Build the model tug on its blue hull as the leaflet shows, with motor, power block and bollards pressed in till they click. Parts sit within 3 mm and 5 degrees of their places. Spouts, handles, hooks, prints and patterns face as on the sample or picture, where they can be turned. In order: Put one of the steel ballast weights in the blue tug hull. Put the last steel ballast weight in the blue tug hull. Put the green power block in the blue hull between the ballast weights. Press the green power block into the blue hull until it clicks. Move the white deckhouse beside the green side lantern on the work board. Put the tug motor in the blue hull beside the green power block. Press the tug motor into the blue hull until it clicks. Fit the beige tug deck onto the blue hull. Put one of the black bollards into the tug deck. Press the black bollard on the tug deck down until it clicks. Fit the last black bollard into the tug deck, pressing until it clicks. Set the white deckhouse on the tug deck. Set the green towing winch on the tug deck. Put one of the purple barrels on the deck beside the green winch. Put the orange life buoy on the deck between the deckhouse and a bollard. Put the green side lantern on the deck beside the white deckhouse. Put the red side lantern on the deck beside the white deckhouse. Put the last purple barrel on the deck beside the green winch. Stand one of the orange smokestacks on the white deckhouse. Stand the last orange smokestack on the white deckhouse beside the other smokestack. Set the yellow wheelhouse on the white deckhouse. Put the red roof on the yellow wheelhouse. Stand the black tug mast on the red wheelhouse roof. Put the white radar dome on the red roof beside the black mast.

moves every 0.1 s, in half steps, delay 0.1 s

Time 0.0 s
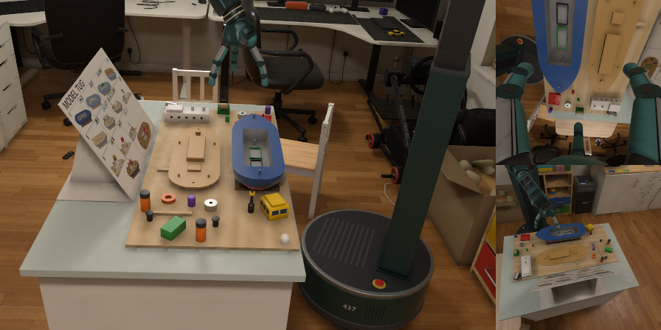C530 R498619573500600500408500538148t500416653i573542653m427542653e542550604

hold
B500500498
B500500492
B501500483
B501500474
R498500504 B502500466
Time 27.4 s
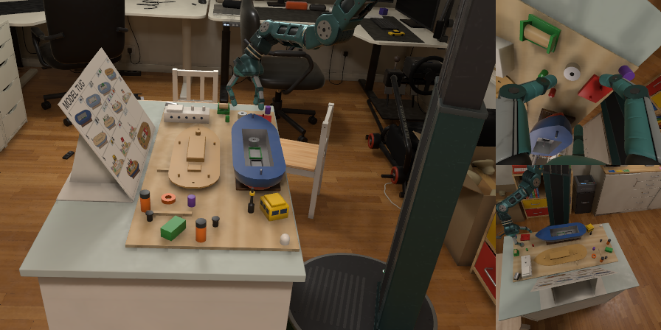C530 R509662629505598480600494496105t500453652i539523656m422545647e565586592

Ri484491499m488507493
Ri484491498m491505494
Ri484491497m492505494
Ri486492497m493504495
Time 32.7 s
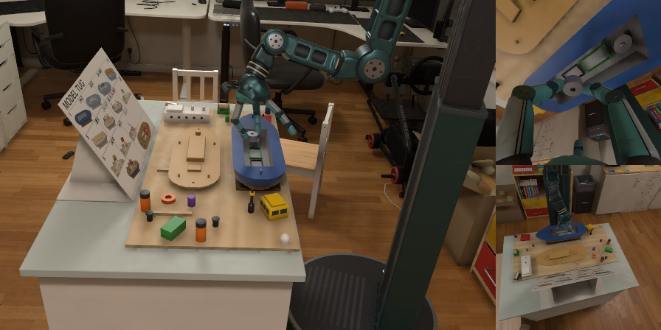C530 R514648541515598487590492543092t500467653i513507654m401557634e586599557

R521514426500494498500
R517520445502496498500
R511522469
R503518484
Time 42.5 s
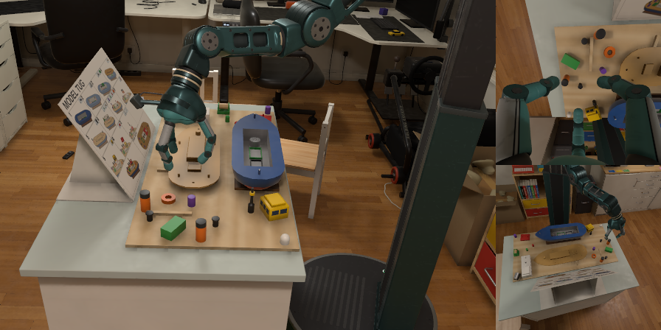C530 R470630476498600498550502587069t500457652i537521652m463521652e537568524

R500542500e500542500
R500554500e498542500
R500554500e498542500
R500546500e498542500
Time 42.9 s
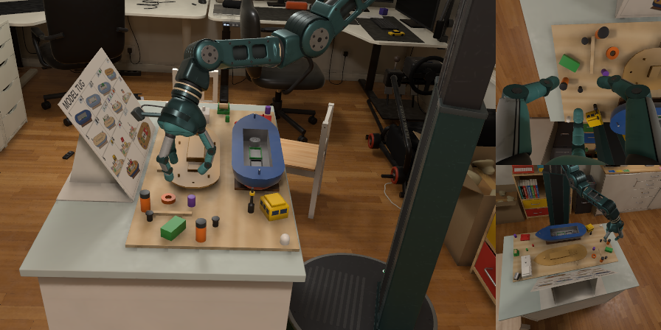C530 R470639476498600498550502587069t500457652i537521652m463521652e537575524

R500540500e500542500
R500540500e500542500
R500540502e500542500
R500540502e500542500
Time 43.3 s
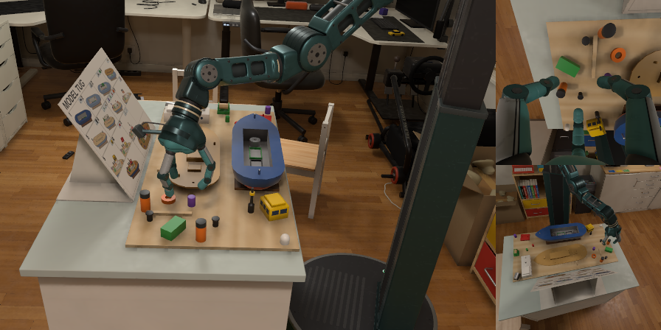C530 R470648476498600498550503587069t500457652i537521652m463521652e537583524

R500540500e500542500
R500542500e500542500
R500538500e500542500
R500528500e500542502
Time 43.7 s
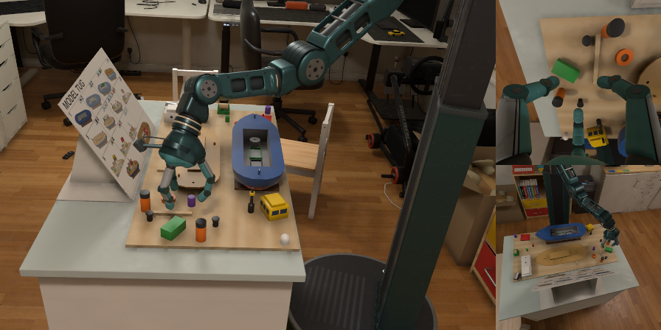C530 R470657476498600498550502587069t500457652i537521652m463521652e537592524

R500514500e500528500
hold
hold
hold
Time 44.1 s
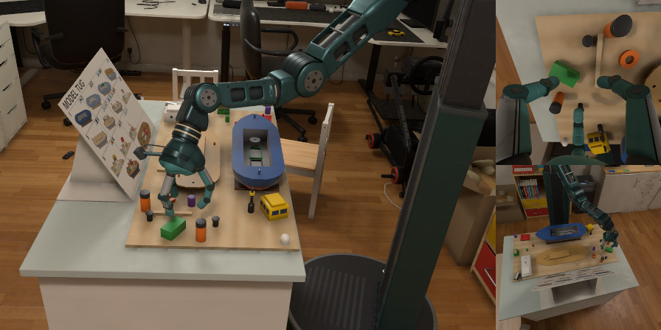C530 R470660476498600498550503587069t500457652i537521652m463521652e537598524

hold
Rt500491500i494496500m507496500
Rt500476500i490495503m510495503
Ri490494503m510494503
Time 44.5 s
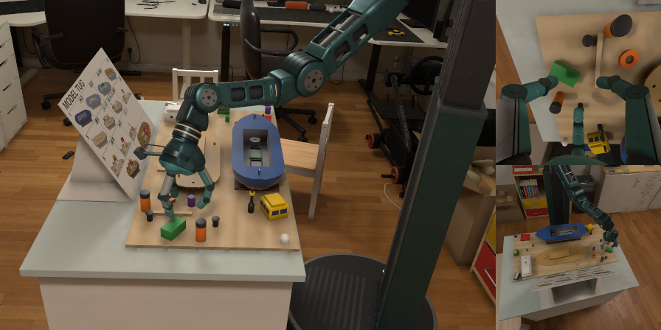C530 R470660476498600498550502587068t500452652i534520652m466520653e537598524

Rt500484500i490494503m510494503
Rt500489500i487493500m513492500
Rt500491500i485492498m515491498
Rt500491500i486492497m514492497
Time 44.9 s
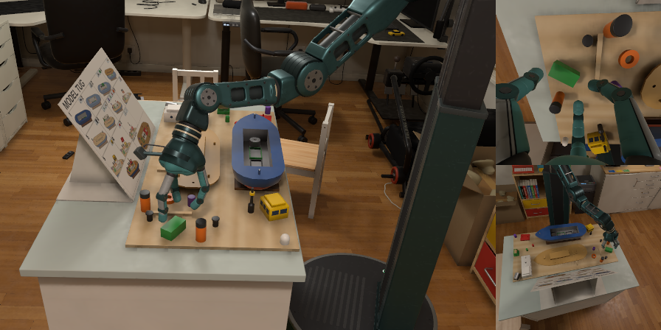C530 R470660476498600498550502587063t500429653i521512656m479512656e537598524

Rt500494500
Rm505497498
hold
hold
R500506500t500496500
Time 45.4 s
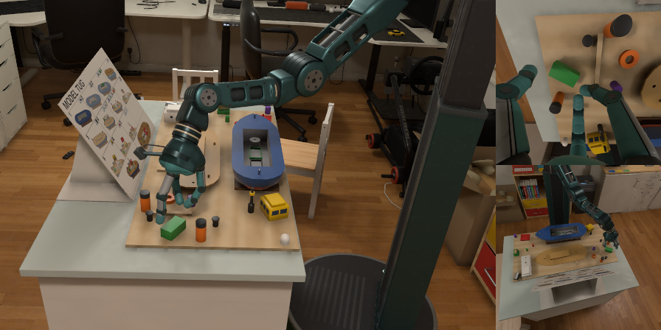C530 R470660476498600498550502587050t500421653i510506653m491505653e537598524

R502514500t500496499
R502524502
R502534502498498500500
R500536502
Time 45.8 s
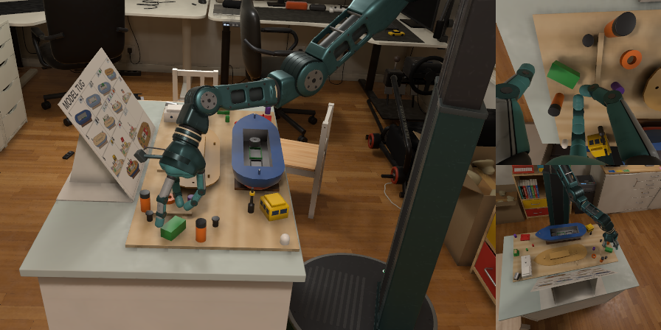C530 R470663476498600498550502587053t500418652i509505653m491505652e537598524

R500532500
R498524500500500500500
R500516500
hold
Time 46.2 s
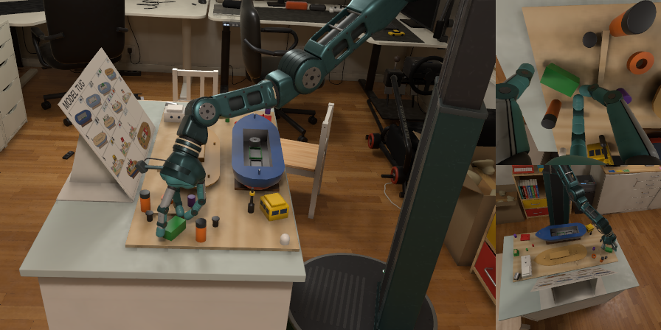C530 R470669476499600497549503587053t500418652i509505653m491505652e536596524

hold
hold
Rt500511503
hold
Rt500510502
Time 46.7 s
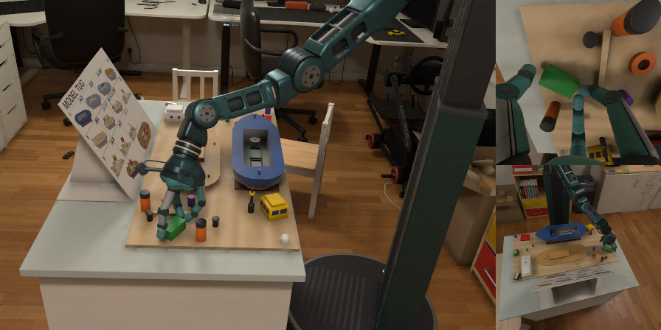C530 R470670476499600497549503587049t500423653i509505653m491505652e535595524

Rt500507501
Rt500505500
Rt500506500
Rt500505500
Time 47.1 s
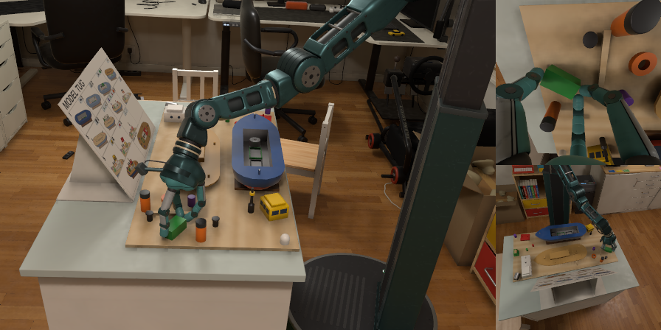C530 R470670476499600497549503587043t500432655i509505653m491505652e535595524

R500500500t500505499
Rt500506499
Rt500506499i499499499
Rt500509500i498499499
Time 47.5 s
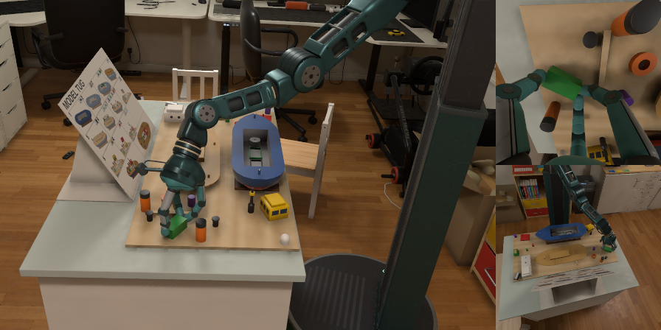C530 R470670476499600497549503587041t500436653i510506653m491505652e535595524

Rt500513500i497498499m502499501
Rt500515500i497498498
R500492500t500515500i496498498m503498500e500492500
R500480500e500478500
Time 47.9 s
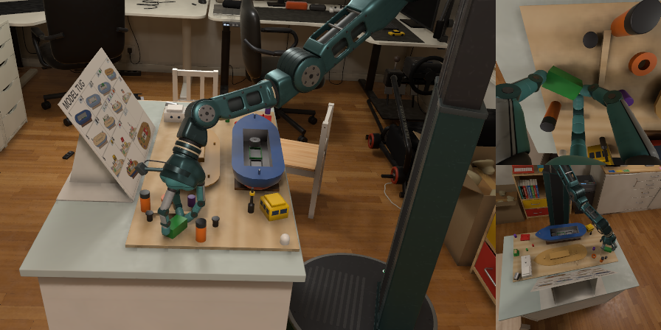C530 R470670476499600497549503587040t500438653i510506653m490506654e535595524

R500464500e500464500
R500450500e502460500
R502442500e504462502
R502444500e504460502
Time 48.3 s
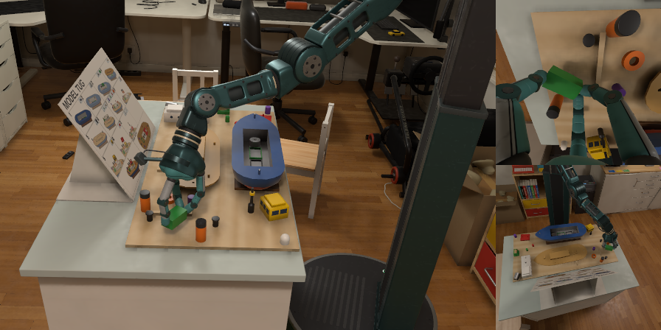C530 R470662476499600497549503587040t500438653i510506653m490506654e535589524

R502450500e502456500
R500452500e500454500
R500456502e498454500
R500456502e500454500
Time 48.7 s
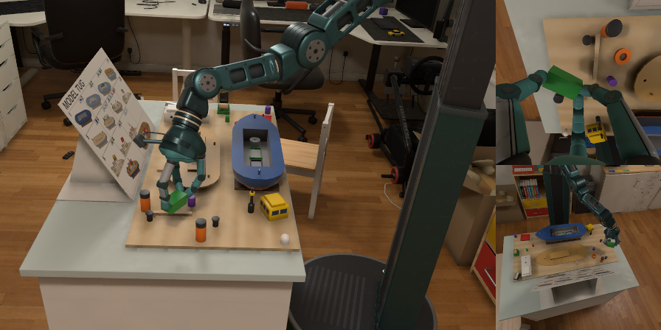C530 R470651476499600497549503587040t500438653i510506653m490506654e536580524

R500456500e498452500
R500454500e500454498
R500462500e498452498
R500474500e496456498
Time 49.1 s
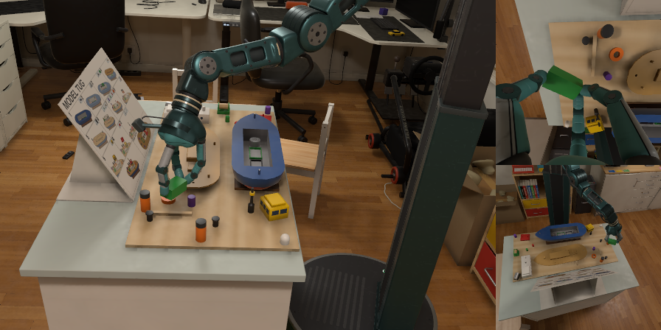C530 R470642476499600497549503587040t500438653i510506653m490506654e536571524

hold
hold
hold
hold
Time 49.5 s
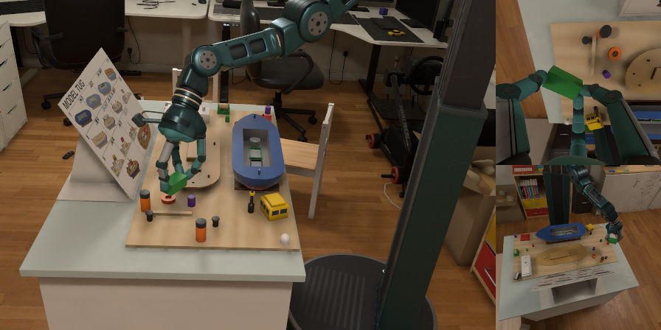C530 R470641476499600497549503587040t500438653i510506653m490506654e535565524

hold
R505500511
R512500523
R522504544500496500500
R533504561500494500500
